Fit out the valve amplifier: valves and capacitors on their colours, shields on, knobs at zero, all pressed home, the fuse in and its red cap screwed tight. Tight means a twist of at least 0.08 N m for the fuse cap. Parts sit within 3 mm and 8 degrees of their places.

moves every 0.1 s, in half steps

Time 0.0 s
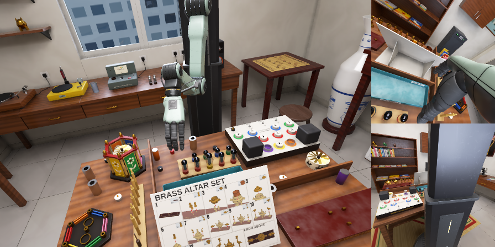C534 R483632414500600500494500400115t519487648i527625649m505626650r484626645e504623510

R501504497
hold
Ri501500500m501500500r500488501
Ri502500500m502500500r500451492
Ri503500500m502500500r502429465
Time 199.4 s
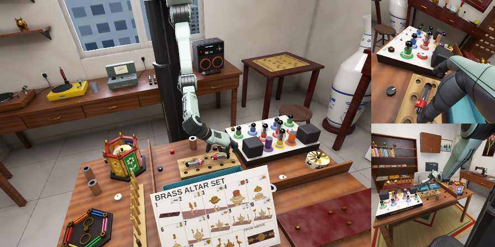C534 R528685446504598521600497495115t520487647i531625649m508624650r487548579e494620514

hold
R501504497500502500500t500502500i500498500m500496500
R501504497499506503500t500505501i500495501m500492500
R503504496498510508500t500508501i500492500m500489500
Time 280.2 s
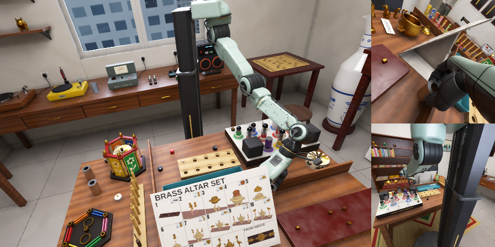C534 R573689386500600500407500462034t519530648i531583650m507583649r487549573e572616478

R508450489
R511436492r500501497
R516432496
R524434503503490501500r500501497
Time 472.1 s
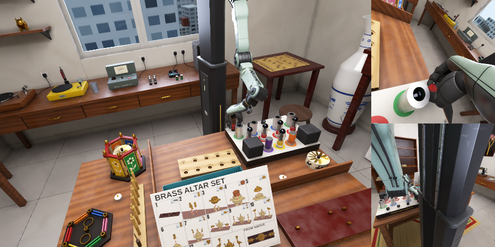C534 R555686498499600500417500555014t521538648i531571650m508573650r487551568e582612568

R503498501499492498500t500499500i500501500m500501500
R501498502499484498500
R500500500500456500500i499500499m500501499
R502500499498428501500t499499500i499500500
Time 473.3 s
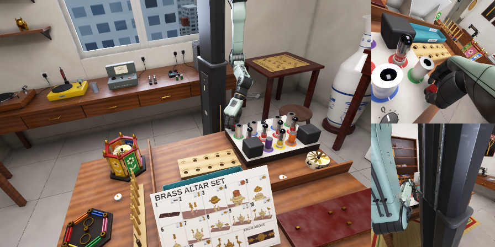C534 R555686498500600501430501429024t520535648i531578650m508578650r487548574e581622606

R499498498496458502500t500499500r500500506
Ri499500500
hold
R500500500499500498500r500500501
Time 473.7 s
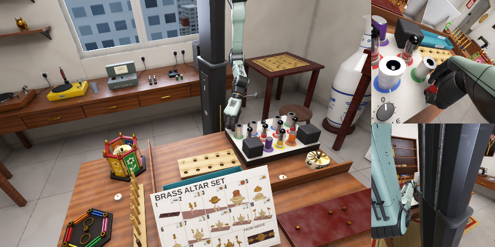C534 R555686497500600500439499420025t519534648i531578650m508578650r487548579e581622610

hold
Rt500499500i500501500r500500501
R500500500500502500500t500502500i500498500m500497500
R500500500500504500500t500503500i500496500m500495500
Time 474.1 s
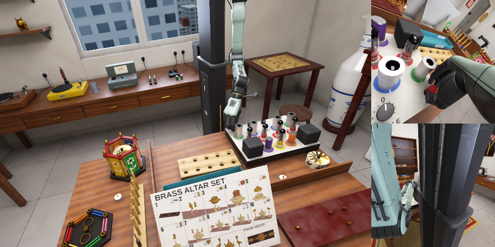C534 R555686498500600499439500421024t519535648i530578650m508577650r487548580e581622610

R500500500500506500500
R499500498500508500500t500500501i500496500m500495500
R499500498500522500500t500498500i500496500m500501500
R500500500500540500500t500498500m500501500
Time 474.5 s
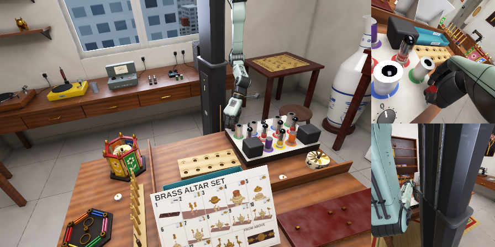C534 R555686497500600499428500430020t519534649i530573650m508575650r487548580e581622608

R501502502500552500500i500496501
R500500500502560499500i500496500
R500500500502568499500t500503499i500500499m500498499
R501500502503574501500t501511498i499497498m500494498r500500497
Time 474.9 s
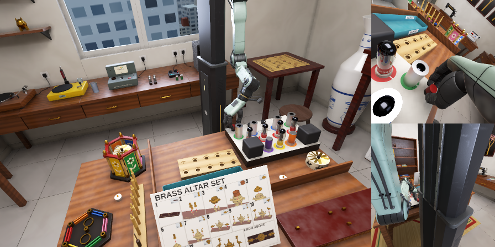C534 R555686498501600499404500472020t519535648i531571650m508575650r487548580e581621599

R501500502503578501500t502518495i498493497m499491496r500500496
R500500500500582500500t502518495i498491497m499490496
R500498500502584499500i498490497r500500496
R501498502502586499500t501516495
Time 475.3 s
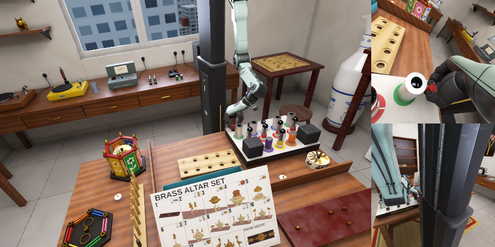C534 R555686498500600499406500535014t520539648i531572650m508573649r487549575e582616579

R501498502502570499500r500500497
R501498502502534499500r500501497
hold
Rr500501497
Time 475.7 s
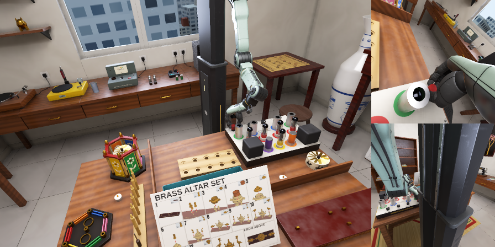C534 R555686498500600499417500556014t520539648i531571650m508573649r487549571e582612569

hold
R500500500500500500500t500516495r500501497
hold
R501498502
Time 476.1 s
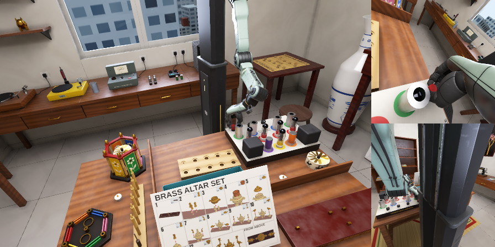C534 R555686498499600500418500557014t520539648i530571650m508573649r487551568e582611568

Rr500501499
R500500500500500500500
hold
hold
hold
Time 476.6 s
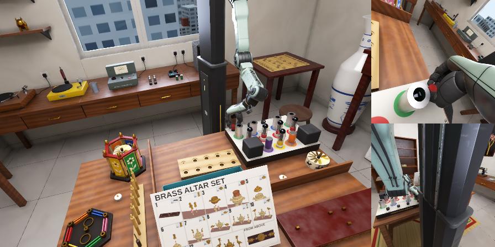C534 R555686498499600499418500557014t520539648i530571650m508573649r487551568e582611568

hold
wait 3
R501498502500496500500t500514496i499492497m500494498
R502498504500492500500t500506499i500496499m500497499
R502498504500492500500t500499500i500501500m500501500
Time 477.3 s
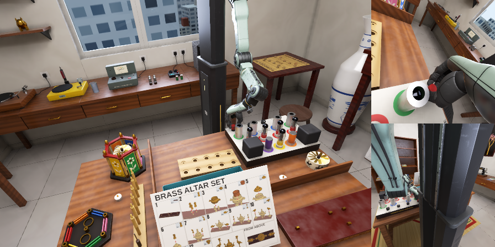C534 R555686498499600499416500554015t520538648i531571650m508573649r487551568e582612569

R501498502500486500500
R501500502500458500500i499501500m500501500
R500500500500428500500t499500500i499501500m500501500
R500498500500416500500t499498500i500502500m500503500
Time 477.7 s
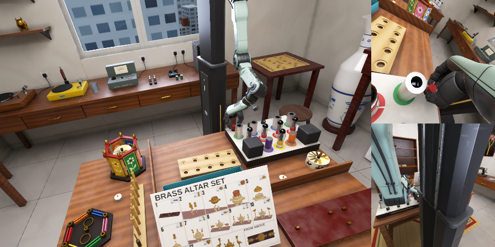C534 R555686498500600500402500518019t520537648i530574650m508575650r487551568e583616579

R500500500500414500500t499497500
R499500498498418501500i500501499
R499500498497422499500t500500499
R502500499497426499500t500501500i500501500r500499501
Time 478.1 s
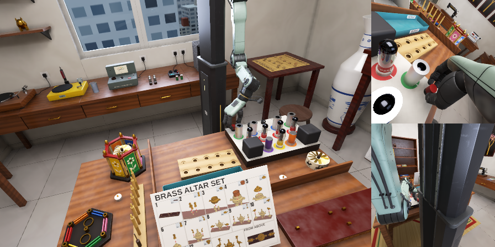C534 R555686498501600501410501457023t520535648i530575649m508577649r487551568e581621598

R500498500496434502500i500503500m500501500r500498506
R499498498496442502500t500499501r500497508
R499500498497444499500i500502500r500498507
R499500498497460499500r500499506
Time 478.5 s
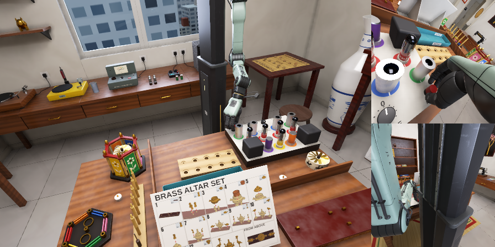C534 R555686498500600500436500423025t520534648i531578650m508578649r487548576e581622608

R499500498498482501500r500500504
Rr500500503
R500500500
Rr500500501
R500500500500502500500t500504500i500497500m501497500
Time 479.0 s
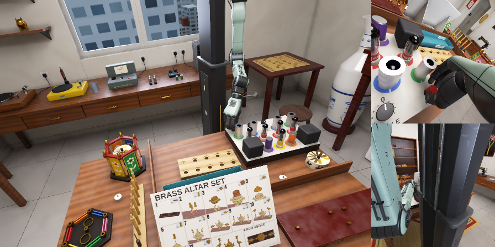C534 R555686497500600499440499420026t520534649i531578650m508578649r487548579e581622610

R500500500500506500500t500505500i500496500m501496500
R500500500500508500500i500496500
R500500500500508500500t500499500i500496500m500496500
R499500498499520498500i500496500m499500500
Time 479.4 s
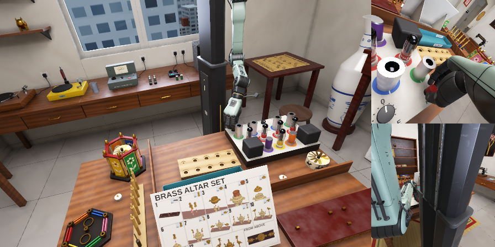C534 R555686498500600499436499423020t519536649i531574650m509575650r487548580e581622609

R499500498499540498500i500495500
R500500500502554499500i500495500m500501500
R501500502503560501500t500502500i500499500
R501500502503568501500t501508498i499498499m500496499r500500499
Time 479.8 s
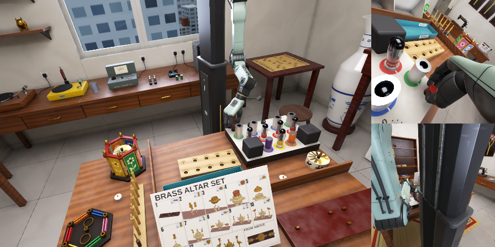C534 R555686497500600499412500453019t519535649i531570650m508575650r487548580e581621602

R501502502502574499500t501515496i499495497m500492497r500500497
R500500500500578500500t502520494i498491497m499489496r500500496
R501500502502582499500i498490497
R501500502502586499500r500500496
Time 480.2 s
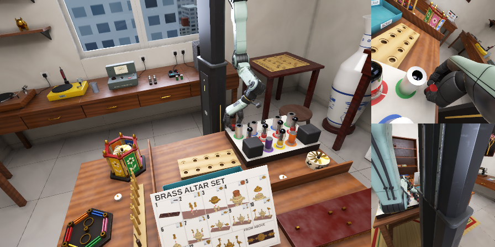C534 R555686498500600499401500511014t520539648i531571650m508574650r487548576e582618584

R501500502502586499500i498490496
R501498502502568499500r500500497
R502498504502534499500r500501497
hold
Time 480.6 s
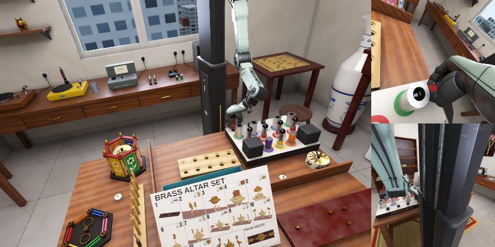C534 R555686497499600499417500556014t520539648i531571650m508574650r487549572e582612569

Rt500517494r500501497
hold
R501500502500500500500r500501497
hold
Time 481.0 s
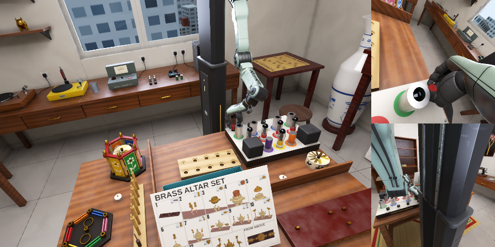C534 R555686497499600500418500557014t520539648i531571650m508573650r487550569e582611568

R501498502
Rr500502499
Rt500511497i499494498m500494498r500501500
R502498504499494498500t500503499i500499499m500499499r500500501
R502498504499490498500t500499500i500501500m500501500r500499501
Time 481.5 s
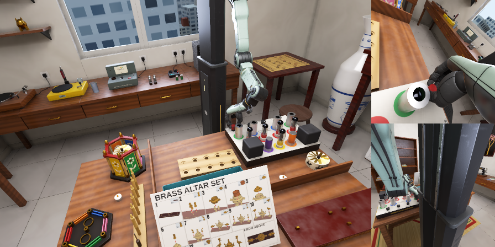C534 R555686498500600500417500556015t521539648i531571650m508574650r487551568e582612569

R501500502500490500500r500499500
R501500502500482500500t499499500i499500500m500501500
R503500501499452498500i500501500m500501500
R502500499499424498500t499498500i500503500m500503500
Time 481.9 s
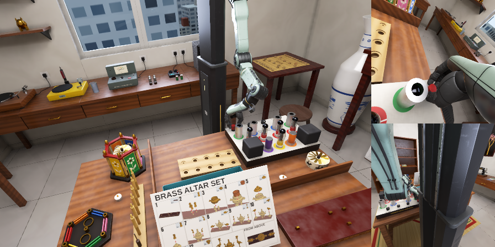C534 R555686498500600500408500539019t521537648i531574650m508575650r487550568e582614575

R500500500498412501500t499497500m500503500
R500500500498410501500
R499500498498416501500t500500499
R499498498498422501500t500502500
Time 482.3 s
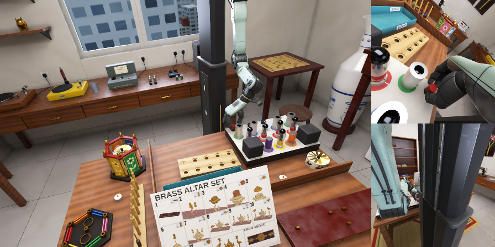C534 R555686498500600501403500476024t520534648i531576650m508578650r487550568e582620594

R499498498497426499500t500501500i500502500r500499504
R499498498496432500500t499500501r500499506
R500496500496440502500t499499500r500500508
R500496500496444502500r500499506
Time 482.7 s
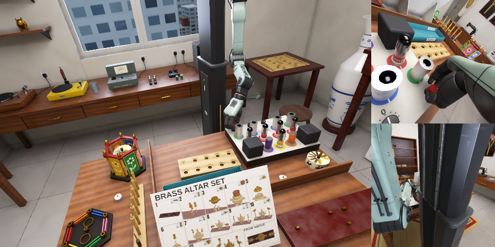C534 R555686498500600501427501432024t520535648i531578650m508578650r487549573e581622607

R499498498496462500500t500499500r500499505
Rr500499503
Rr500500502
R500498500500500500500m501500500r500500502
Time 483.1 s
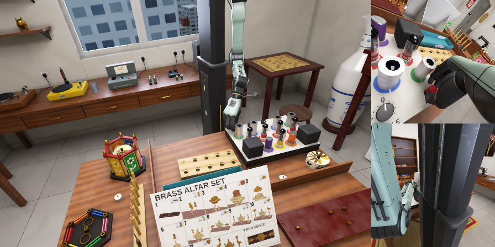C534 R555686497500600499439500420025t520534648i531578650m508578650r487548578e581622610

hold
Ri499499500m500499500
R500500500500502500500t500504500i499495500m500496500
R500500500500504500500m500495500
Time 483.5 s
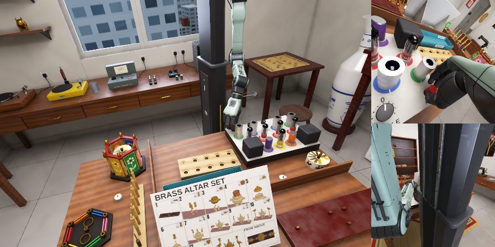C534 R555686498500600499439500421024t520534648i531577650m508577650r487548580e581622610

R500500500500506500500t500504500i500495500m500495500
R500500500500508500500t500499500i500495500m500495500
R500500500500526500500i500495500m500500499
R500500500500546500500i500497500
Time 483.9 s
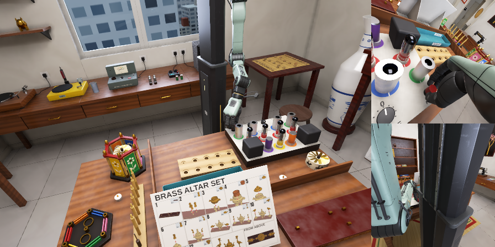C534 R555686498500600499430500428018t519535649i531571650m508573650r487548580e581622608

R502500499500554500500t501508498i500498499m500496498r500500499
R501502502503560501500t501516496i499494497m499492497r500500496
R501500502502568499500t502522494i498491496m499488496
R500500500502574499500i498490496r500500496
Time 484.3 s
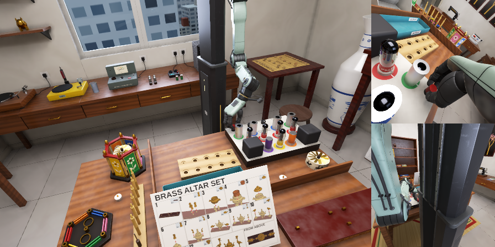C534 R555686498500600499405500468015t520538648i531570650m508573649r487548577e581621598

R498500501502580499500t501518494r500500497
R501500502502584499500r500500497
R501500502502586499500r500500497
R501500502502586499500r500501497
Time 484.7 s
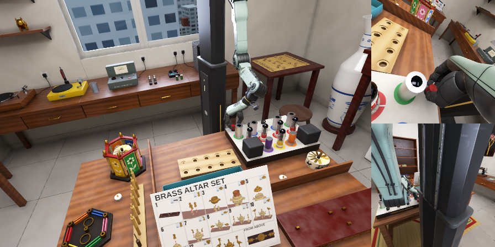C534 R555686497500600499405501531014t521539648i531570650m508573650r487548573e582616578

R502498504502562499500
R502498504502526499500r500501497
hold
Rt499518495r500501497
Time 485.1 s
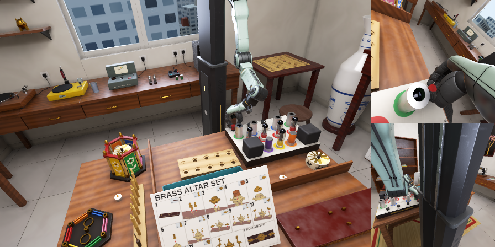C534 R555686498500600499418500557014t521538648i531570650m508572649r487550570e582612569

R501498502500500500500
hold
Rt498518494m500491496r500501499
hold
hold
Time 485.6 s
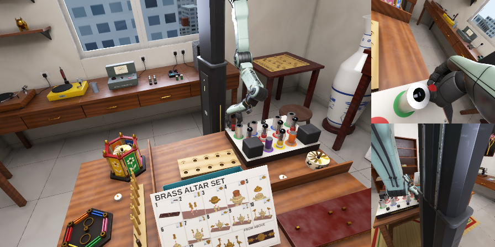C534 R555686498499600500418500557014t521538648i531570650m508572650r487551567e582611568

R501500502500500500500
hold
hold
hold
R501498502499494498500t498512496i499494498m500494497
